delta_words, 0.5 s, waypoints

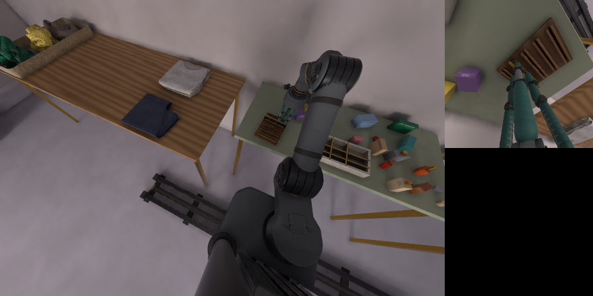R 350 682 537, 0 100 0, -52 0 -85, 29. Base. Camera 753, 0 89 46, 100 0 0

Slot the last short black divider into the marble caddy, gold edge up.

R right 3 down 31 near 4 tipaway 0 close 1 B500500500
